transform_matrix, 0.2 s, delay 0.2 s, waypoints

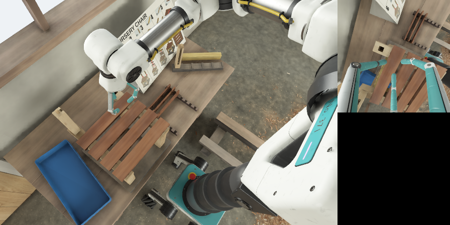R 483 0 237, 0 0 -100, -99 11 0, 48, tips 0 -31 199, 27 16 199, -25 15 198. Base. Camera 176 205 966, 18 -36 -92, -79 -60 8
matrix: -0.109 -0.994 -0.001 0.483 -0.994 0.109 0.002 0.000 -0.002 0.001 -1.000 0.237; gripper: 0.048; thumb: 0.000 -0.031 0.199; index: 0.027 0.016 0.199; middle: -0.025 0.015 0.198
base: 0.000 0.000 0.000

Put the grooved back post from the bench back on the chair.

matrix: -0.297 -0.955 -0.001 0.489 -0.955 0.297 -0.001 -0.113 0.001 0.000 -1.000 0.242; index: 0.026 0.016 0.199; middle: -0.026 0.016 0.199
